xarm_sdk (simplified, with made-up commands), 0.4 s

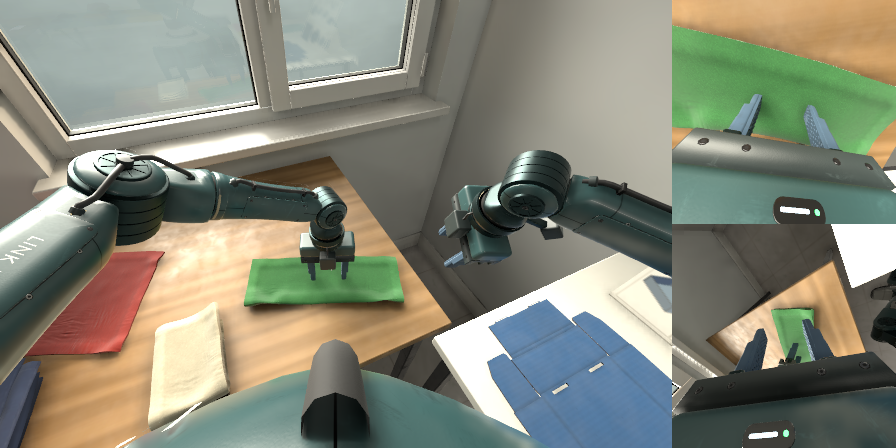R 446 -205 948, 34 11 -93, -94 -2 -34, 50. L 499 17 786, 0 0 -100, 4 -100 0, 60. Base. Head 0 46. Camera 110 0 1351, 70 0 -72, 0 -100 0
right.set_servo_cartesian([445.7, -204.9, 948.0, -159.9, 5.4, -86.7])
right.set_gripper_position(388)
left.set_servo_cartesian([498.8, 16.8, 786.4, 179.8, -0.1, 2.2])
left.set_gripper_position(462)
base.move(0.0, 0.0, 0.0)
head.move(-0.1, 45.8)

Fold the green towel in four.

right.set_servo_cartesian([445.8, -205.0, 947.8, -159.8, 5.4, -86.7])
left.set_servo_cartesian([498.9, 16.9, 779.6, 179.8, -0.1, 2.2])
base.move(-0.1, 0.2, 0.0)
